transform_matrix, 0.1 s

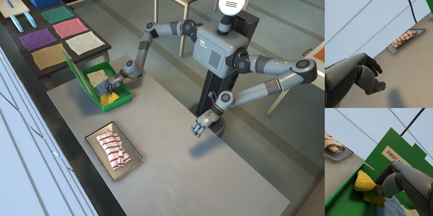R 686 -303 80, 42 -5 -91, 90 -14 42, 0, tips 16 37 124, 24 52 125, 6 51 125, -13 47 121. L 499 296 182, 20 -1 -98, -98 2 -20, 26, tips 17 -26 123, 25 -68 124, 6 -68 124, -14 -68 121. Base. Camera 1020 594 1106, -40 -45 -80, -77 63 3
right matrix: 0.147 0.897 0.417 0.686 0.989 -0.137 -0.055 -0.303 0.008 0.420 -0.907 0.080; gripper: 0.000; thumb: 0.016 0.037 0.124; index: 0.024 0.052 0.125; middle: 0.006 0.051 0.125; ring: -0.013 0.047 0.121
left matrix: -0.022 -0.979 0.201 0.499 -1.000 0.020 -0.009 0.296 0.005 -0.201 -0.980 0.182; gripper: 0.026; thumb: 0.017 -0.026 0.123; index: 0.025 -0.068 0.124; middle: 0.006 -0.068 0.124; ring: -0.014 -0.068 0.121
base: 0.000 0.000 0.000

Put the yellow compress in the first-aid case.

right matrix: 0.130 0.907 0.401 0.677 0.991 -0.119 -0.053 -0.304 0.000 0.404 -0.915 0.071; thumb: 0.022 0.076 0.102; index: 0.022 0.029 0.113; middle: 0.006 0.039 0.118
left index: 0.026 -0.069 0.124; middle: 0.006 -0.069 0.124
